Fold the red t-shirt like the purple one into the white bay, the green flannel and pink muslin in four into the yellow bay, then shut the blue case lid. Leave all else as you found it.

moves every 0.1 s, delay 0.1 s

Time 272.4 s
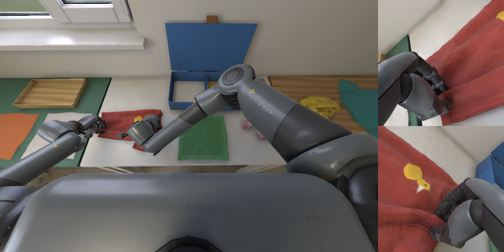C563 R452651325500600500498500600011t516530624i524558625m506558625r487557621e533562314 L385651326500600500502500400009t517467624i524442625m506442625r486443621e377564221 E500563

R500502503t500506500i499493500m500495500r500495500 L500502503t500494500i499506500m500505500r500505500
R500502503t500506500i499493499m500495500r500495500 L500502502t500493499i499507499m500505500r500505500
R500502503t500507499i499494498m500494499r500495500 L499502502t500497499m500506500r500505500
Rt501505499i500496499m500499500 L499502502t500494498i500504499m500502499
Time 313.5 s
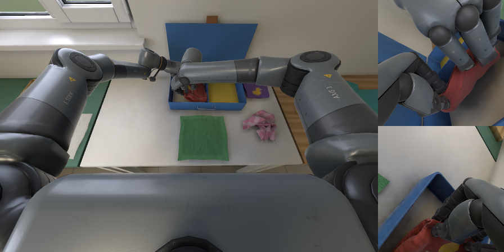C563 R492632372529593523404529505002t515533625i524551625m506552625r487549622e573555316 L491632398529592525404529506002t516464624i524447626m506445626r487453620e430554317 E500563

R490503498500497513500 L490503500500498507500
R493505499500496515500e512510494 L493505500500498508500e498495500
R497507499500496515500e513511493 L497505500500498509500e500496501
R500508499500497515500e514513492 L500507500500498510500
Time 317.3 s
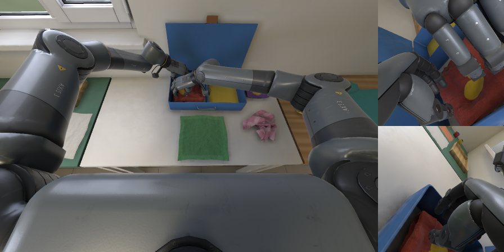C563 R489632371486596524401486495029t517524623i526569625m506570624r485569620e585564310 L488632398503596526400503499028t517476623i526430624m506431624r485430621e430546318 E500563

R502480498 L500480498
R502484498 L500484498
R502488499 L500488499
R501494499
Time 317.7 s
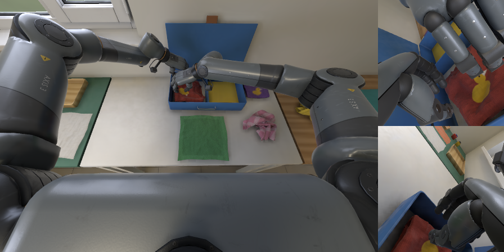C563 R490624371486596524401486495029t517524623i526569625m506570624r485569620e588560309 L488624397503596526400503499028t517476623i526430624m506431624r485430621e428539317 E500563

R500498500 L500498500
L500500500
hold
hold
R500497499e499493501 L500496500e503495501
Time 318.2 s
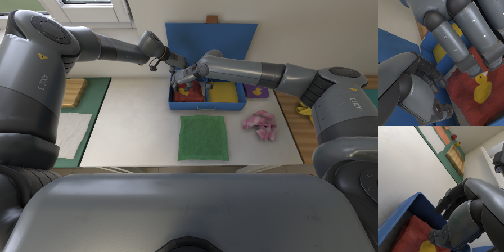C563 R490623370486596524401486495029t517524623i526569625m506570624r485569620e589559309 L488623397503596526400503499028t517476623i526430624m506431624r485430621e428538317 E500563

R500491499e499487501 L500490500e503489501
R500484500e500483501 L501484500e501484500
R500479499e500482500 L500479499e500481500
R500474500e501478500 L500474499e499476499
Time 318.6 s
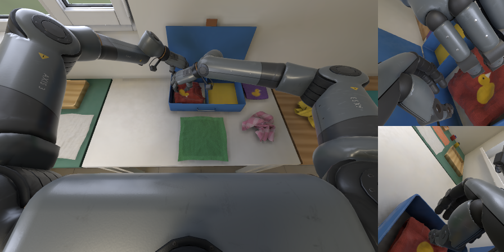C563 R490623370486596524401486495029t517524623i526569625m506570624r485569620e589558309 L488623397503596526400504499028t517476623i526430624m506431624r485430621e428537317 E500563

R500477500e500479500 L500477500e500478500
R500480499e500480500 L499480500e501481500
R500483500e500483500 L500483500e500483500
R500484500e499484500 L500484500e500484500
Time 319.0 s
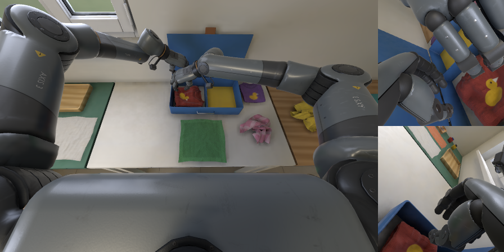C563 R490621370486596524401486495029t517524623i526569625m506570624r485569620e589558310 L488621397503596526400504499028t517476623i526430624m506431624r485430621e428536317 E500563

R500481500e500481500 L500481500e500481500
R500480500e500481500 L500480500e500481500
R500482499e500482500 L500482499e500483500
R500484499e499483500 L500484499e501484500
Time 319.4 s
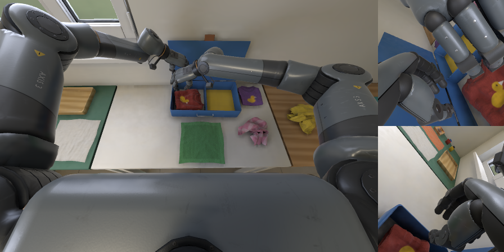C563 R490621370486596524401486495029t517524623i526569625m506570624r485569620e589558310 L488621397503596526400503499028t517476623i526430624m506431624r485430621e428536317 E500563

R500482500e500482500 L500483500e501482500
R500482500e500482500 L500482500e501482500
R500483500e499484500 L500483500e500484500
R500482500e499482500 L499481500e500482500
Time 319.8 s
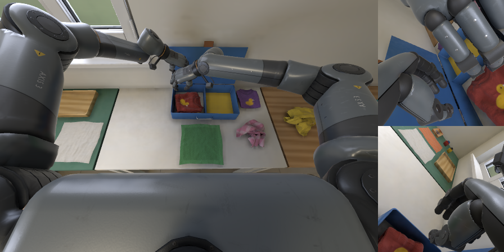C563 R490621370486596524401486495029t517524623i526569625m506570624r485569620e589557310 L488621397503596526400504499028t517476623i526430624m506431624r485430621e428536317 E500563

R500483500e499481500 L500482500e501482500
R500487500e499483500 L500487499e501486501
R500493499 L500494499
R500498500
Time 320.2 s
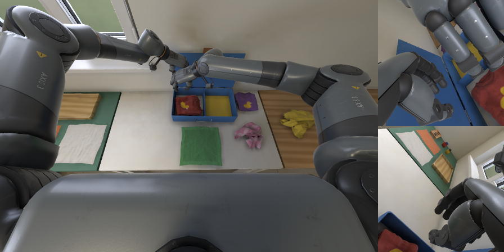C563 R490623370486596524401486495029t517524623i526569625m506570624r485569620e589558310 L488623397503596526400503499028t517476623i526430624m506431624r485430621e428537317 E500563

hold
hold
hold
hold
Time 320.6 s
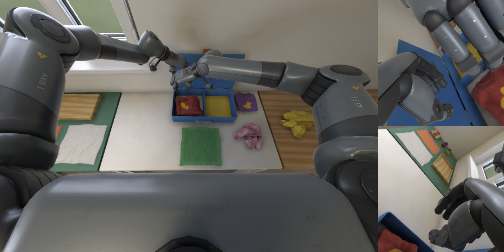C563 R490623370486596524401486495029t517524623i526569625m506570624r485569620e589558309 L488623397503596526400503499028t517476623i526430624m506431624r485430621e428537317 E500563

L499499500 B500500499
R501500500 L498500500 B500500498
R503500500 L497500500 B500500495
R505500500500501500500 L496500499500499500500 B500500492
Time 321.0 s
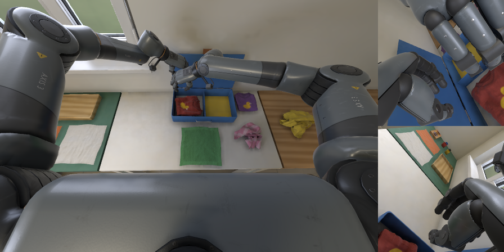C563 R490623370486596524401486495029t517524623i526569625m506570624r485569620e589558310 L487623397503596526400504499028t517476623i526430624m506431624r485430621e428537317 E500563

R506499500 L495499499 B500500489
R506499500500501500500 L493499499500499500500 B500500488
R505500500 L490499499500498500500 B500500486
R504500499500501500500 L486500498500497500500 B500500485
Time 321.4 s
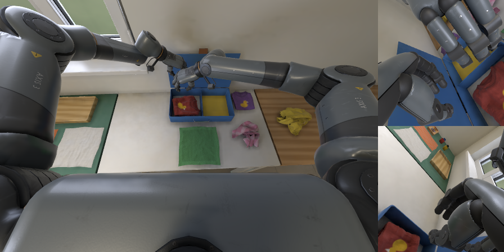C563 R493623371486596524401486496029t517524623i526569625m506570624r485569620e590558309 L484623397503596526400504497028t517476623i526430624m506431624r485430621e425536316 E500563

R503500500 L483500498500497500500 B500500483
R504500500500501500500 L482500498500497500500 B500500482
R504500500 L480499497500497500500 B500500480
R504500500500501500500 L479499496499497500500 B500500479
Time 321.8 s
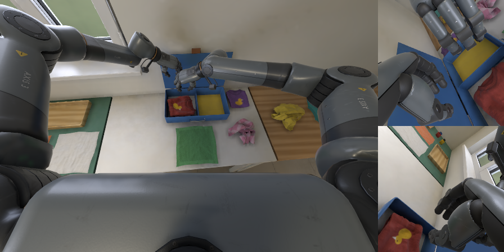C563 R495623371486596524401486498029t517524623i526569625m506570624r485569620e591558309 L477623396502596526400504492028t517476623i526430624m506431624r485430621e421535314 E500563

R503500500 L478500496500496501500 B500500478
R502500499 L476500496500496501500 B500500478
R502499499 L474499495500496500500 B500500477
L473500494500495500500 B500500477
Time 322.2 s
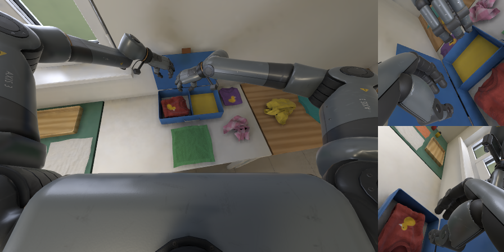C563 R496623371486596524401486498029t517524623i526569625m506570624r485569620e592558308 L467623394499596526401503487028t517476623i526430624m506431624r485430621e414533311 E500563

R501500500 L473500493500495500500 B500500477
L473500493500496500500 B500500477
L473500493500496500500 B500500477
L474500493499495500500 B500500477
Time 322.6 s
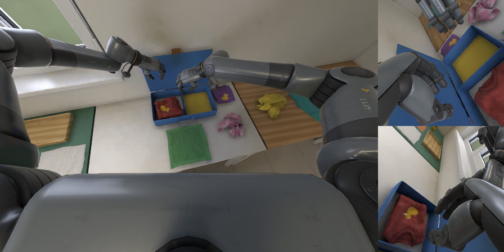C563 R496623371486596524401486498029t517524623i526569625m506570624r485569620e592558308 L455623391498596526402503480028t517476623i526430624m506431624r485430621e406532306 E500563

L474500492499495500500 B500500478
R499499500 L474500491500496500500 B500500479
R497499500 L475500491500496500500 B500500481
R496500499 L476500491500496500500e489494489 B500500482
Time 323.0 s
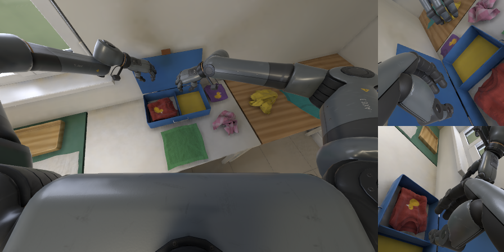C563 R496623371486596524401486498029t517524623i526569625m506570624r485569620e592558308 L443623388496597526404504473028t517476623i526430624m506431624r485430621e399530300 E500563

R496500499 L477500491500496500500 B500500484
R497500500500499500500 L480499492500496500500 B500500485
R497500500 L482500492500497500500 B500500487
R497500500 L484500493500497500500 B500500489
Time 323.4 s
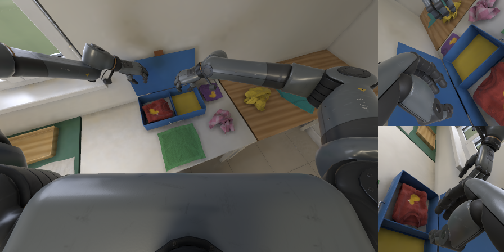C563 R494623371486596524401486498029t517524623i526569625m506570624r485569620e591558308 L434623384495596526406504467028t517476623i526430624m506431624r485430621e394529296 E500563

R496500500500499500500 L486500493500497500500 B500500491
R495500500 L487500494500498500500 B500500493
R495499500500499500500 L490500496499498500500 B500500496
R495499499 L492500496 B500500498
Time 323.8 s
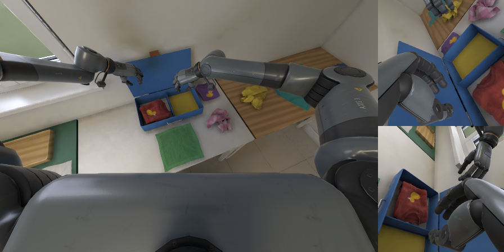C563 R492623371486596524401486496029t517524623i526569625m506570624r485569620e590559309 L428623381494596526407504464028t517476623i526430624m506431624r485430621e391528292 E500563

R495500499500499500500 L494500497500499500500
R495500499 L496500498
L497499498
R499500500
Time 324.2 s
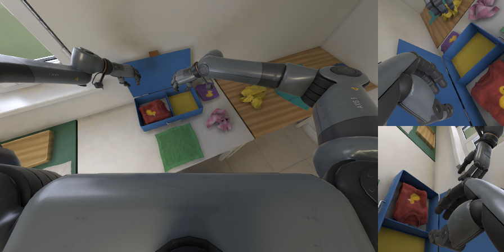C563 R490623370486596524401486495029t517524623i526569625m506570624r485569620e589559309 L425623380494597525407504462028t517476623i526430624m506431624r485430621e390528291 E500563

R500500500 L500500500
hold
hold
R500500499t500498500i500502500m500501500r500502500 L500500499t500501500i500499500m500498500r500499500
R502503496499502500500t500493500i501507500m500507500r499507501 L501503494500497499500t500507500i501493500m500493500r499493500
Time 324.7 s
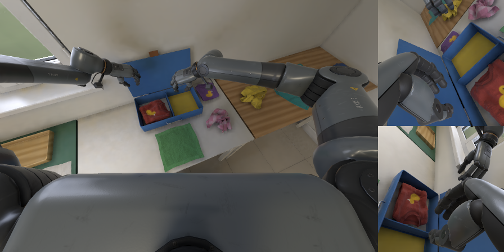C563 R490623370486596524401486495029t517524623i526569625m506570624r485569620e589559309 L425623380494597525407504462028t517476623i526430624m506431624r485430621e390528290 E500563

R504507492498504500500t500492500i501508500m500508500r499508501 L502507488499492499500t500508500i501492500m500492500r499492500e491504489
R507512487498506500500 L503511482498488498500
R509515484497508500500r500503500 L505514477498485497500
R509516482497508501500 L506516475498484496500
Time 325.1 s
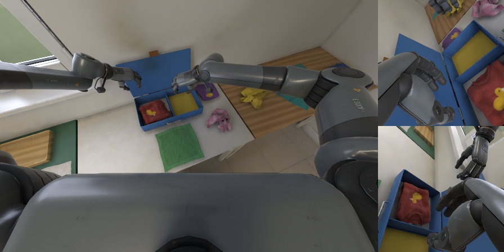C563 R492626367487597522401487501043t517517623i526577625m506577624r485577621e592559308 L426626375493597523412505453043t517483623i526423624m506423624r485423621e387529286 E500563

R508516483497508501500 L507517474498484496500
R508517483496508500500 L508517474498484497500
R508517483496508500500 L509517475498484497500
R508517483497508501500 L509517475498484497500
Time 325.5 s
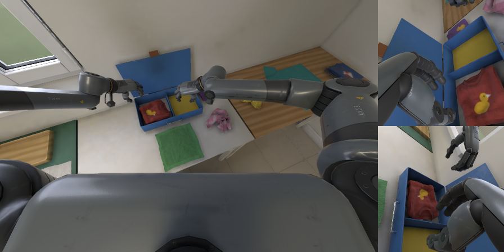C563 R496634360489598518402486514045t517516623i526577625m506578624r485578621e597563303 L429634364493598518427507432044t517484623i526422624m506423624r485422621e381534278 E500563

R508517484497509501500 L509517474498484497500
R508517484496509500500 L509517474498484497500
R507518484496508500500 L510517474498484497500
R507518484497509500500 L511518474498484497500
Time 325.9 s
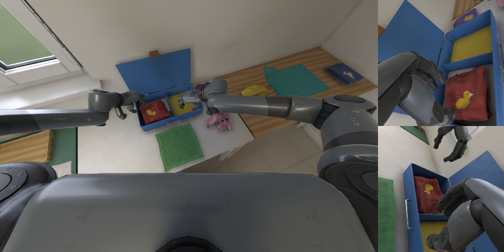C563 R499641352491599514405487528045t517516623i526577625m506578624r485578621e601571297 L433641353494599513446508416044t517484623i526422624m506423624r485422621e377543270 E500563

R506518484497510500500 L512518474498484497500
R506517483497512500500 L513517473498484497500
R506516483497515499500 L515517472498484498500
R506516484497516499500 L518517471498485498500
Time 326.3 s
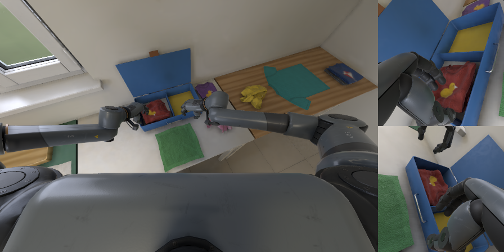C563 R502649345492599511411489543045t517516623i526577625m506578624r485578621e603581287 L438649341496600509469507405044t517484623i526422624m506423624r485422621e376551266 E500563

R506516484497516499500 L519516471498485498500
R506517484497516499500 L519516471498484499500
R506517484497516499500 L520517472498484499500
R507517485497516499500 L521518472498484499500e511531505
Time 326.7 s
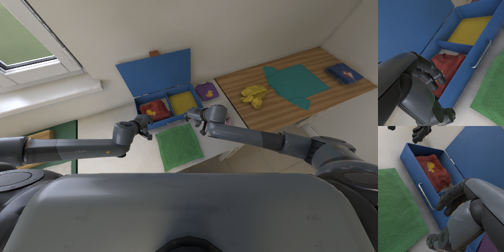C563 R505656338496600507424492565045t517516623i526577625m506578624r485578621e602593276 L446656328497600505493505400044t517484623i526422624m506423624r485422621e377561266 E500563

R506518486497516499500 L520519473498484499500
R505520487497516498500 L518520476498484499500
R504522487497516498500 L517522477498484499500
R504525488498514499500e489515481 L514525479499486499500
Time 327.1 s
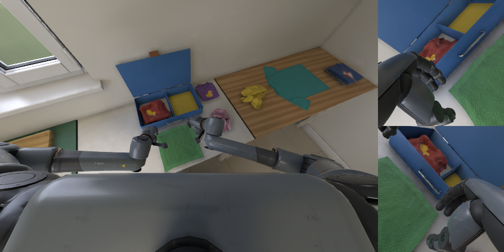C563 R508664332499600502443497582045t517516623i526577625m506578624r485578621e598602264 L455664316499600502519502402044t517484623i526422624m506423624r485422621e382576267 E500563

R504527489499512500500 L512527482499488499500
R503525492499509500500 L509525487499491500500e515523498
R502519495500506500500 L506519491500494500500e511515499
R501511498 L502510496
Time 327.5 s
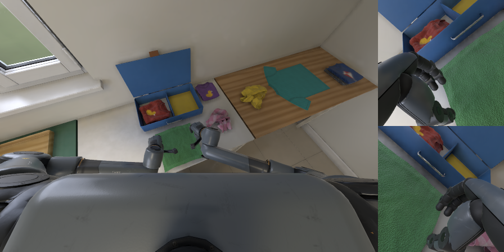C563 R510675327500600500459500591045t517516623i526577625m506578624r485578621e594608257 L460675308500600500537500407044t517484623i526422624m506423624r485422621e390589265 E500563

L500503499
hold
hold
R500503500 L501503500
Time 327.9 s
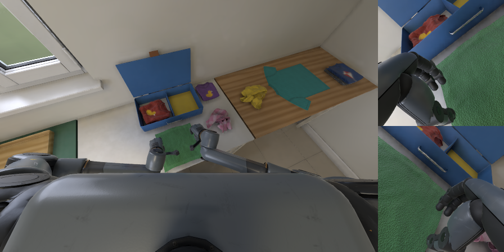C563 R510678326500600500461500592045t517516623i526577625m506578624r485578621e592609255 L461678307500600500539500408044t517484623i526422624m506423624r485422621e391591265 E500563

R500507500 L501507500
R499511500 L501511500
R499514500 L500514501
R499515500 L500515501
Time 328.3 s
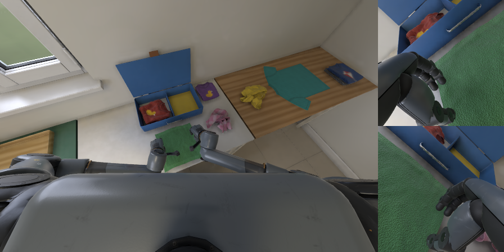C563 R510682327500600500461500592045t517516623i526577625m506578624r485578621e591609255 L461682307500600500539500408044t517484623i526422624m506423624r485422621e392593264 E500563

R499514500 L501515501
R499512500 L501512500
R500509500 L500508500
L500504500
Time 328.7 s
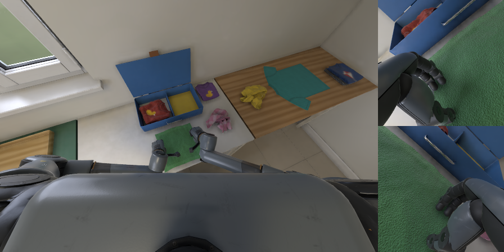C563 R509688327500600500461500592045t517516623i526577624m506577624r485578621e588611254 L461688308500600500539500408044t517484623i526422624m506423624r485422621e395595264 E500563

R500503500
Rm500500501 Li500500501
Rt500500501
Rt500503501i500498501m500498501r500497500 Lt500497500i500502500m500502500r500502500
Rt500505500i500496500m500495500r500495500 Lt500495500i500505500m500504500r500505500
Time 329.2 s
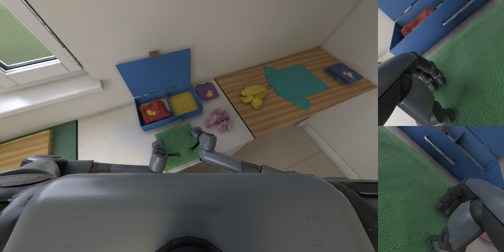C563 R509688327500600500461499592045t516516624i526577624m506577624r485578621e588611255 L461688308500600501539501408044t517484623i526423625m506423624r485422621e395596264 E500563

Ri500495500r500494500
Rt501506500i499494500m500495500r501494500 Lt500496500m500504500r500505500
Rm500495500r501494500 Lt500496500i500505500m500504500r500504500
Rt501505500i500495500m500495500r501494500 Li500505500m500504500r500504500
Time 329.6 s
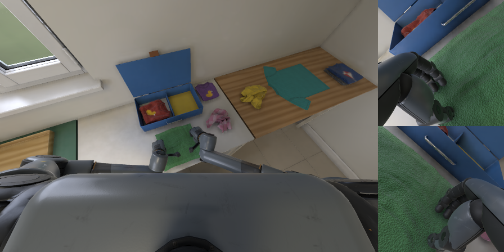C563 R509687327500600500461499592037t516519624i526572625m506572625r485571621e588611255 L461688308500600501539501408037t517480623i526426625m506427624r485428621e395596264 E500563

Rt501506500i499494500m500495500r501494500 Lt500496500i499505500m500504500r500504500
Rt500506500i499494500m500495500r501494500 Lt500496500i499506500m500504500r500504500
Rt500506500i499494500m500495500r501494500 Lt500496500i499506500m500504500r500504500
Rt500507499i499493499m500495500r501494500 Lt500496500i499506500m500504500r500504500
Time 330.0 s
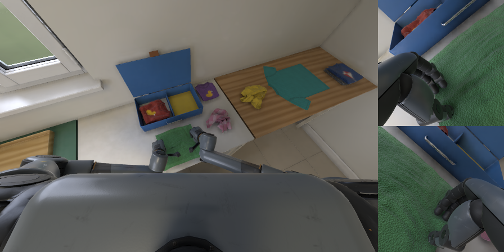C563 R509687327499600500461499592027t516522624i525566625m506566625r486564621e588611255 L461688308500600501539501408029t516477624i526431625m506431624r486433621e395596264 E500563

Rt500507499i499493499m500495500r501494500 Lt500495500i499507499m500504500r500504500
Rt501507500i499494500m500495500r501494499 Lt500495500i499507499m500504500r500504500
Rt501506500i500495500m500495500r501494499 Lt500495500i499507499m500505500r500504500
Rt501506500i500495500m500495500r501494500 Lt501494500m500505500r500504500
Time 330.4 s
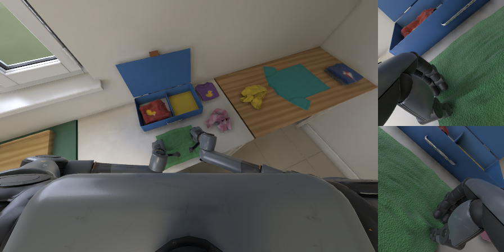C563 R509687327499600500461499592016t516527624i525559625m506560624r487556621e588611255 L461688308500600501539501408021t516474624i525437625m506436624r486438621e395596264 E500563

Rt500507499i499494499m500495500 Lt501494500i500505500m500504500r500504500
Rt500508499i499494499m500495500r500495500 L499503500t500494500i500504500m500505500r500504500
Rt500508499i499494499m500495500r500495500 Lt500493499i500505500m500505500r500504500
Rt501505500m500495500 Lt500493499i499505500m500505500r500504500
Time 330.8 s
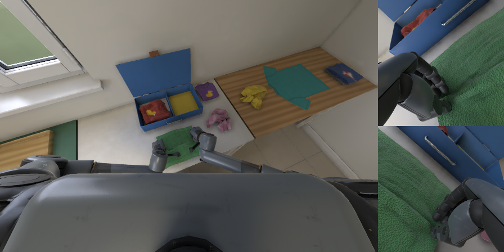C563 R509687327499600500461499592006t516531624i524554625m506554624r487550621e588611255 L461688308500600501539500408011t517469624i525441625m506441625r486442621e395596264 E500563

Rt501502500i500495500m500495500 Lt500493500i499506500m500505500r500504500
Rm500495500 Li499506500m500505500r500505500
Rt501510498i500498499m500498499 Lt500497500i499508499m500506500r500505500
Rt503523493i499492496m500495497 Lt500498499i499508498m500506499r500505500
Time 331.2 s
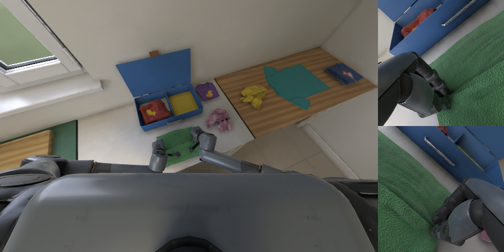C563 R509687327499600501461499592003t516531625i524550625m506550625r487547621e588611255 L462687308500600501539501408004t516466625i524445626m506445625r487448621e395596264 E500563

Rt504534487i499487493m500492495 Lm500507499r500504500
Rt505536484i499484492m500490495 Lt501483495i499509497m500504497
Lt503472490i499514494m500506496
Lt505463484i498519491m500509494
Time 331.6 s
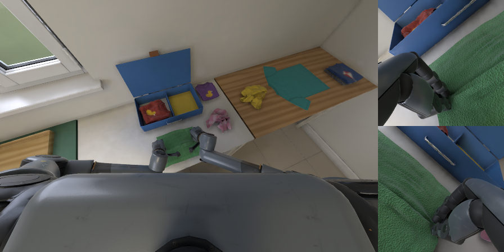C563 R509687327499600500461499592000t516534624i524550624m506551625r487547621e588611255 L461688308500600501539500408001t516466624i524449625m506448625r487452621e395596265 E500563

hold
hold
Lm500510495
hold
Li498520491
Lt505465484
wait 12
R502499500 L498498501
R502494500 L498492500e496495503
